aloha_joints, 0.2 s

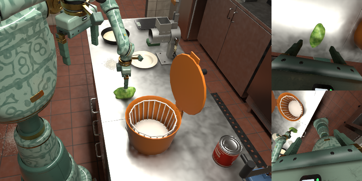R joints 124 2 -92 85 -94 113 -134, 344 59 1501, 0 0 -100, 0 -100 0, 110. L joints -6 80 -42 104 77 -56 84, 230 473 1025, 0 0 -100, 66 -75 0, 92. Torso joints 629. Camera 765 -359 1905, -35 63 -69, 85 53 5
[-0.099, 1.396, -0.730, 1.814, 1.350, -0.983, 1.468, 0.84, 2.156, 0.035, -1.605, 1.477, -1.634, 1.969, -2.341, 1.00, 0.629]

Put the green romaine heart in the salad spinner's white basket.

[-0.094, 1.421, -0.739, 1.837, 1.353, -0.975, 1.481, 0.84, 2.192, 0.033, -1.627, 1.467, -1.593, 1.956, -2.352, 1.00, 0.604]
